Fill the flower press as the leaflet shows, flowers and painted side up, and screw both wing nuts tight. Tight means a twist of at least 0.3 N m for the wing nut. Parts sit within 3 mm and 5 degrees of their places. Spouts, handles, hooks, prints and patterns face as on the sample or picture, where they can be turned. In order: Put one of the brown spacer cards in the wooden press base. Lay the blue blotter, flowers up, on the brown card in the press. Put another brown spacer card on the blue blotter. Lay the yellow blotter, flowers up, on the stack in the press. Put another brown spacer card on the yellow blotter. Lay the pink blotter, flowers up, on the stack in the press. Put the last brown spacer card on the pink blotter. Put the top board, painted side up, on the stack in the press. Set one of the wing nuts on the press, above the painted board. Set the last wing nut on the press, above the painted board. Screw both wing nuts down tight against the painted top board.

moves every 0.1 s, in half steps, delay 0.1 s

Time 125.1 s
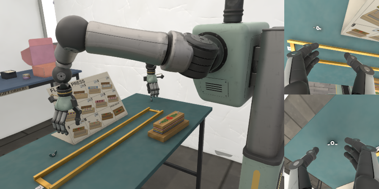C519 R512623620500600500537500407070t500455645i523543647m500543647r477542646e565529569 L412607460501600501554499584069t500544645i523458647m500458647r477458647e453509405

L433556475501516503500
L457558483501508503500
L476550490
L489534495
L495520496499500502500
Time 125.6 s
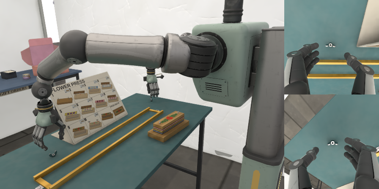C519 R512623620500600500537500407070t500455645i523543647m500543647r477542646e565529569 L397621456500600501562499578069t500544645i523458647m500458647r477458647e452518412

hold
hold
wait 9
L504496500
hold
L504498502
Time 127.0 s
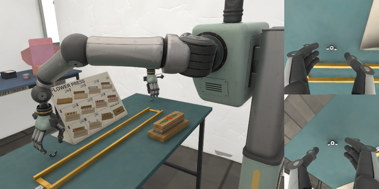C519 R512623620500600500537500407070t500455645i523543647m500543647r477542646e565529569 L397623455500600501563499578069t500544645i523458647m500458647r477458647e452518412

hold
hold
R504506495500502500500t500502500i500498500m500498500r500498500 L504506500t500498500i500502500m500502500r500502500
R503516493500504500500t500505500i500495500m500495500r500495500 L504516502498500499500t500494500i500505500m500505500r500505500
R503526493t500509500i500491500m500491500 L502524501t500491500i500509500m500509500r500509500
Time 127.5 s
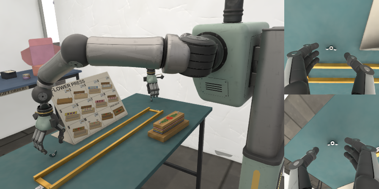C519 R512624619501600500536500407067t500457645i523541647m500541647r477541646e564530568 L397625456500600501562500578066t500543645i523459647m500459647r477459647e452520414

R505532493499502502500t500506500i500495500m500495500r500495500 L502530501t500495500i500505500m500505500r500505500
R505530493499502502500t500505500i500495500m500495500r500495500 L502528501t500495500i500505500m500505500r500505500
R506520496t500505500i500496500m500496500r500495500 L504520502t500499500i500501500m500501500r500501500
R506512496t500501500i500499500m500499500r500499500 L504510500t500492499i500505499m500505499r500504499
R505504498t500508499i500496500m500496500r500496500 L503506497t500499500i500502500m500501500r500501500
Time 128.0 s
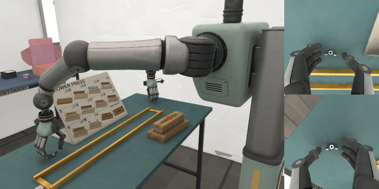C519 R512631619500600500534500406052t500464645i523534647m500534647r477534646e563535567 L397632456500600500563500578054t500537645i523465647m500465647r477465647e452524416

Rt500501500i500499500m500499500r500499500 Lt500497500m500502500r500502500
R504500495t500505499i500497500m500497500r500498500 Lt500489498i500506499m500506499r500506499
Rt500499500i500499500m500499500 Lt500499500i500501500m500501500r500501500
hold
Lt500505501
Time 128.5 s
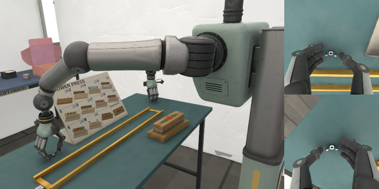C519 R512632619500600500534500406046t500467645i523532647m500532647r477533646e563536567 L397632456500600500563500578042t500530644i523470646m500470646r477469646e452524416

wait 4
L504498500
hold
R508498497
hold
hold
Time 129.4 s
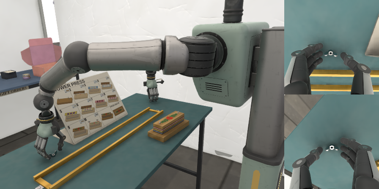C519 R512632619500600500534500406047t500466645i523532647m500532647r477533646e563536567 L397632456500600500563500578048t500534645i523469647m500468646r477468646e452524416

hold
R507498499t500503500i500496500m500496500r500497500 L503498499500498500500t500497500i500503500m500503500r500503500
Rt500505500i500495500m500495500r500495500 L502496496t500495500i500505500m500505500r500505500
R508498497i500495500m500495500
Rt500505500i500495500m500495500r500495500 L503496499t500495500i500505500m500505500r500505500
Rt500505500i500496500m500496500r500495500 Lt500495500i500504500m500504500r500504500
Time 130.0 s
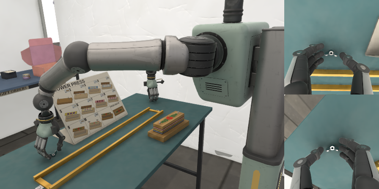C519 R512632619500600500535500406040t500470645i523528647m500528647r477529647e563536567 L397632456500600500562500579041t500530645i523472646m500472646r477472646e452524416

R506494496t500501500i500499500m500499500r500499500 L504496500t500498500i500501500m500501500r500501500
R505480498t500504499i500498499m500498499r500498499 L503482499t500495499i500502500m500502500r500502500
R505462498 L503462499t500496499
R506432496r500499500 L504432500t500496499i500502500m500503500
R508408490t500502500m500497500 L509406499500498500500i500502500m500504500r500502500
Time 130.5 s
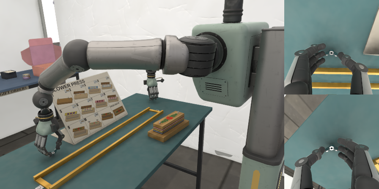C519 R512626620500600500535500406034t500473644i523523646m500525646r477524646e566529570 L397627456500600500562500579034t500526645i523476646m500474647r477476646e452519414

R514400471500502500500 L526398504500494500500m500505499
R520412445 L549408511498490499500
R526442420498502499500 L576438520498484499500t500497500i500501500
R531474402498502499500 L597472526500478500500
R533494392499502502500t500503499i500499500r500499500e561474520 L606492530500476500500
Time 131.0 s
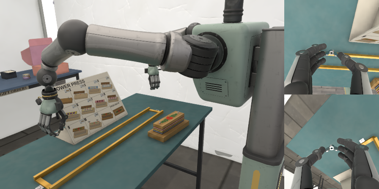C519 R516606609500600501533501406034t500473645i523523646m500525647r477525646e580515577 L406606458500600500556500583034t500526645i523478646m500475647r477477646e453508406

R534498384497502501500m500496499e549478513 L610498532501476498500t500496499i500501500m500505499r500501500
R537500381498502499500e539490509 L613500531501474498500t500497499m500504499e502496496
R537500383498502499500e526484504 L615500531500474500500
R536500385497504501500e515480500 L614500533500474500500t500498500i500499500m500503499r500499500
R537500383e507488499 L616502534501474498500t500499500
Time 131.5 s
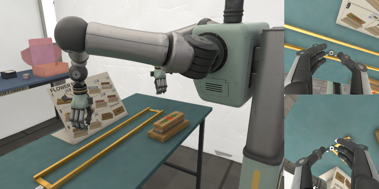C519 R526605577500600501531501405033t500474644i523522646m500525647r477524646e596508581 L439605468499600500533500594033t500525645i523479646m500474647r477478646e454507400

R537500383498502499500 L614500533501474498500
R534500384498502499500 L614498533501474498500
R535500387498504499500 L613500531501474498500
R537500388 L615500531500474500500
R535498391498502499500e460496488 L614500533500472500500t500498499m500504499e505492573
